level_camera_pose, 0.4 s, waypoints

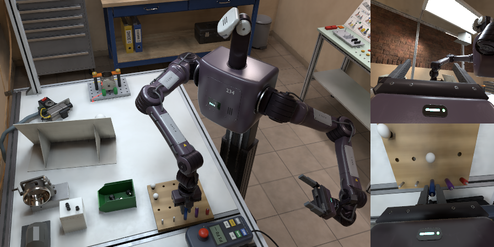R 40 1200 848, 0 100 0, 95 0 30, 17. L 455 964 771, -82 -57 7, 9 0 100, 110. Base. Camera 1282, 2 65 76, 100 -3 0
R510800462500600500595500530017 L614741443418443507509500600110 B500500500

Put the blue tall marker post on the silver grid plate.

R510799462500600500595500530006
